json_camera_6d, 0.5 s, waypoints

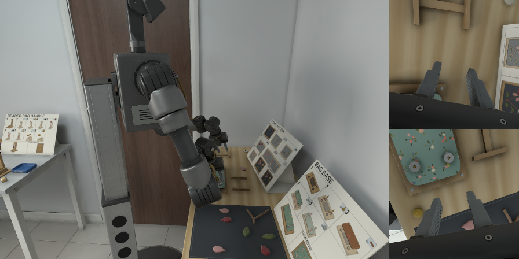R 108 245 1111, 29 82 49, 95 -21 -22, 40. L 175 129 1424, 35 75 56, 93 -23 -27, 41. Base. Camera 714, -2 -94 -34
{"right": {"position": [0.108, 0.245, 1.111], "rotation": [0.077, -0.532, 0.843, 0.954, -0.206, -0.217], "gripper": 0.040}, "left": {"position": [0.175, 0.129, 1.424], "rotation": [0.078, -0.618, 0.782, 0.935, -0.227, -0.273], "gripper": 0.041}, "base": [0.000, 0.000, 0.000]}

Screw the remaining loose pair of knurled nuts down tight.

{"done": true}
